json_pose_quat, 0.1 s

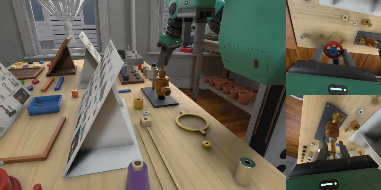R 381 -128 170, 22 -26 -94, 75 66 -1, 35. L 382 118 271, -1 0 -100, 0 -100 0, 59. Base. Camera 607 578 344, -18 -90 -40, -98 20 0
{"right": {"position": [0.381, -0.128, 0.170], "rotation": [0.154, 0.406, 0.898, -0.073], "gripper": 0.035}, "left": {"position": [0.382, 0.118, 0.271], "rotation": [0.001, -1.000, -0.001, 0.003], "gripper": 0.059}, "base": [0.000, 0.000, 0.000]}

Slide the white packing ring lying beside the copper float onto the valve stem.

{"right": {"position": [0.381, -0.128, 0.216], "rotation": [0.136, 0.416, 0.897, -0.065]}, "left": {"position": [0.382, 0.118, 0.272], "gripper": 0.049}}
